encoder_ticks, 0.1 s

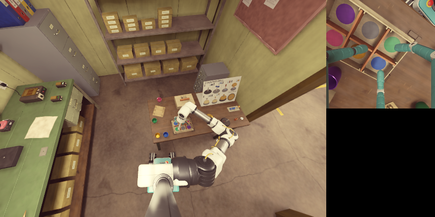R joints 46 50 -56 112 -116 97 130, 417 -181 888, 0 0 -100, -21 98 0, 60, tips 0 -35 199, 32 18 200, -32 19 200. Torso joints 433. Base. Camera 46 -12 1940, 47 -1 -88, -3 -100 -1
2575,2619,1408,3326,728,3153,3528,60,0,-35,199,32,18,200,-32,19,200,433,0,0,2048

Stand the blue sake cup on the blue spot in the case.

2593,2554,1376,3383,714,3204,3542,69,0,-40,199,36,21,199,-36,21,199,433,0,0,2048
